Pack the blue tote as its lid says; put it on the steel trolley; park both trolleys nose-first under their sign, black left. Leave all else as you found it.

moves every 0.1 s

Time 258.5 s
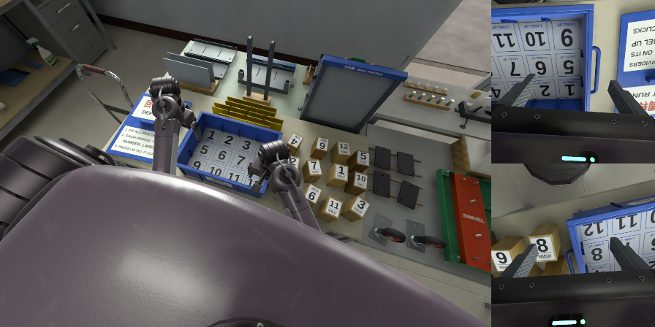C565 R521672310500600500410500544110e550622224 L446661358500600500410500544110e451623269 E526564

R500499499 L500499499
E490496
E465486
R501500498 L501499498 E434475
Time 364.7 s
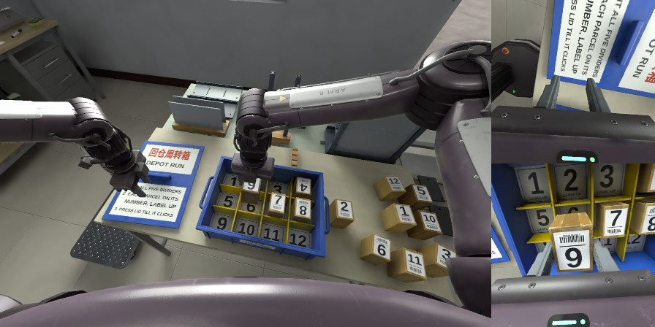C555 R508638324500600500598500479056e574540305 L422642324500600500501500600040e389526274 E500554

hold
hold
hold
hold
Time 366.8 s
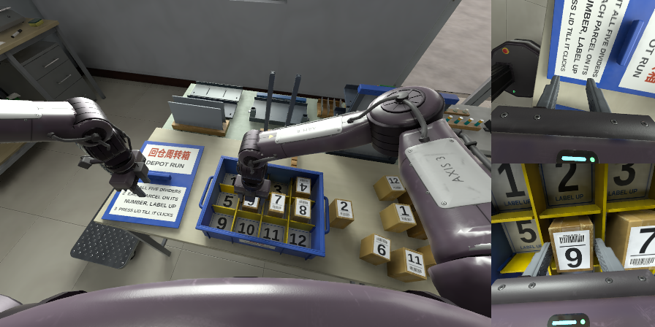C555 R509668324500600500598500479065e568557307 L422642324500600500501500600040e389526274 E500554

hold
hold
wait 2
R501486499
R502472499
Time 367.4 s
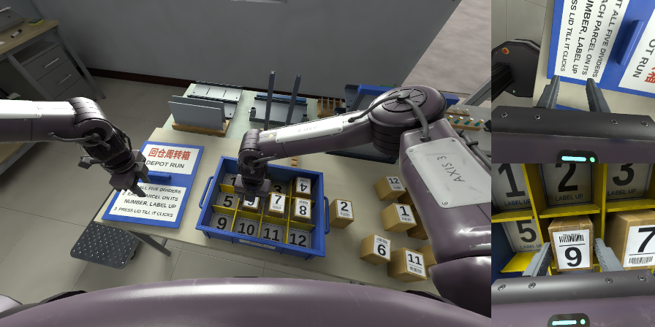C555 R509666324500600500598500479065e569556307 L422642324500600500501500600040e389526274 E500554

R509462496500501500500
R519459491500502500507
R534471485500503500500
R546488480500504500500e541488487
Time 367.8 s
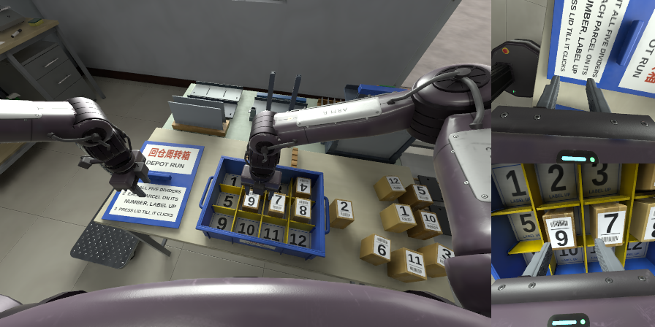C555 R517650321500600500597500476065e581547304 L422642324500600500501500600040e390526274 E500554

R552499479500504500500
R551502479500503500500
R551503478499503500500
R551502478499503500500
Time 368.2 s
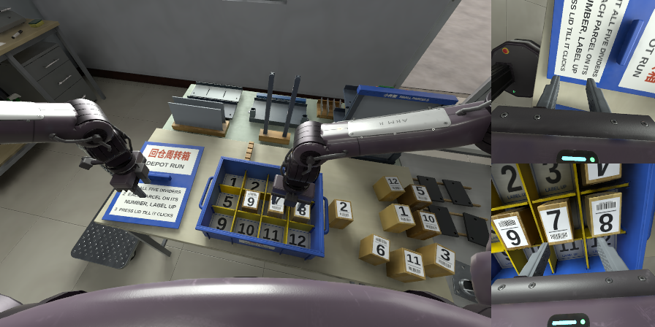C555 R539652312500600500596500471072e601546294 L422643324500600500501500600040e389527274 E500554

R551502478500503499500
R551502478500503499500e544506458
R552502478500503500500e541510452
R551502478500503500500e537511447
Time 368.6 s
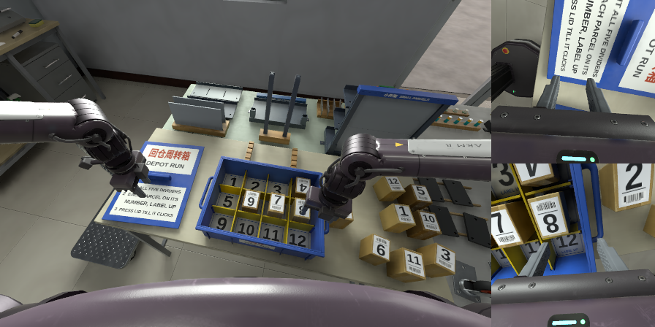C555 R561652302500600500594500466072e621548275 L422643324500600500501500600040e389527274 E500554

R551502479500503500500e533514442
R552503478500503499500e525511440
R551502478500503499500
R550502479500503500500
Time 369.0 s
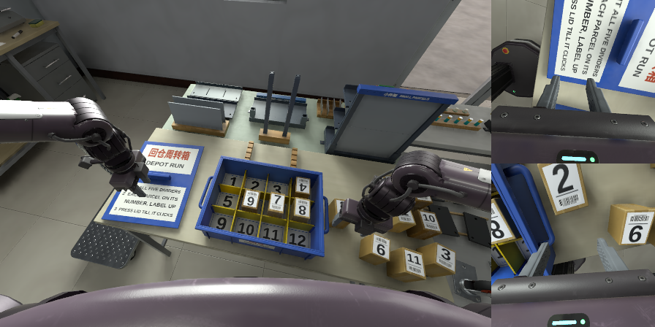C555 R584653293500600500593500462072e632552247 L422642324500600500501500600040e389526275 E500554

R551502479500503500500
R549502479500503500500
R541502482500503499500
R530501487500502499500
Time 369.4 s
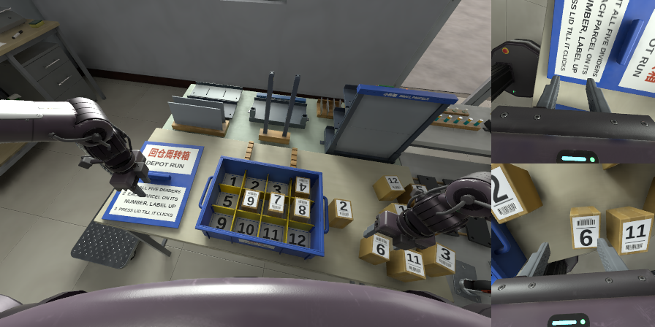C555 R604654285500600500591500458072e633556223 L422642324500600500501500600040e389527275 E500554

R515500493
R504499498
hold
hold
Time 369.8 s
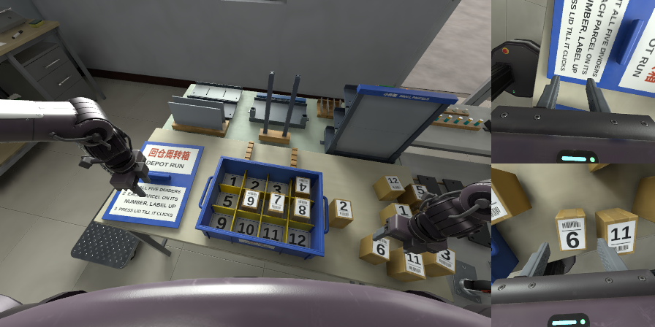C555 R609654283500600500590500457072e632556219 L422642324500600500501500600040e389527275 E500554

hold
hold
R499500499
R498500499
hold
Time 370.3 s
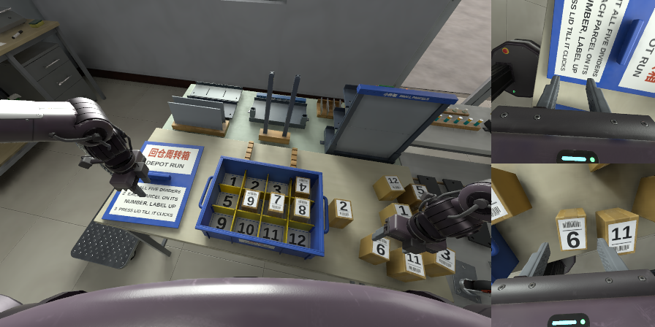C555 R608654283500600500590500457072e632556220 L422642324500600500501500600040e389527275 E500554

hold
hold
R500508499
R500517500
R500522500
